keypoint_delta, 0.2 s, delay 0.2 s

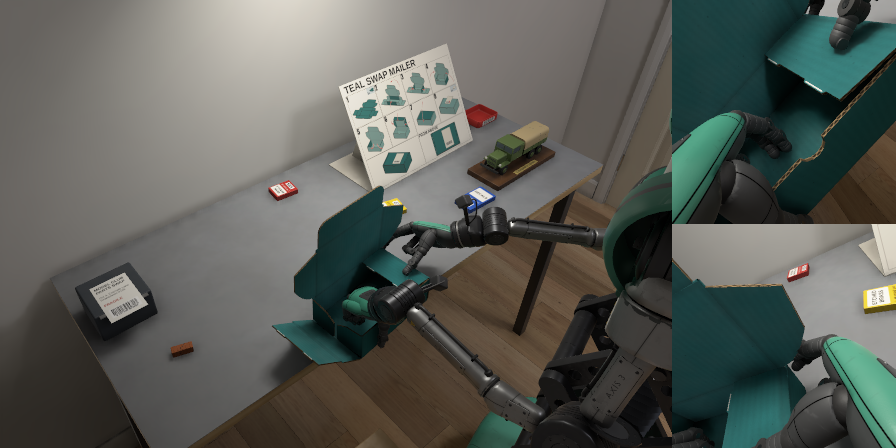R 132 845 868, -75 49 -44, -45 12 89, 94, tips 20 -7 125, 24 103 125, 7 102 125, -10 41 64, -21 40 58. L 70 903 723, -1 100 2, 50 2 -86, 66, tips 15 -2 124, 24 -82 125, 6 -84 125, -9 -40 65, -22 -39 58. Base. Camera 919, 0 65 76, 100 0 0

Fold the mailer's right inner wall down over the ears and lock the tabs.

R505496488475520555525508479t497537501i499480503m500483500r500500498l500500499 L498515502507495487502504494t500498500i500494500m500498500r500500500l500500500 B500500500
